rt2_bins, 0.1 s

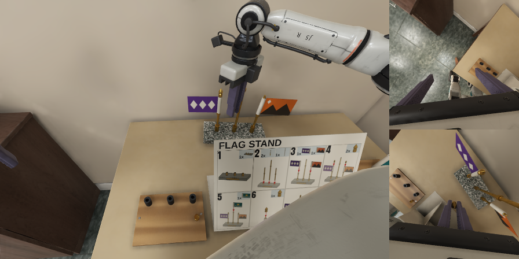R 461 -349 250, 0 0 -100, 26 -96 0, 15. L 399 222 371, 1 -1 -100, 35 -94 1, 128. Base. Head -28 46. Camera 141 -38 604, 61 -33 -72, -47 -88 0

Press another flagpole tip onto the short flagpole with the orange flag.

0 130 109 132 128 128 128 254 128 128 128 128 128 128 0 128 128 128 128 128
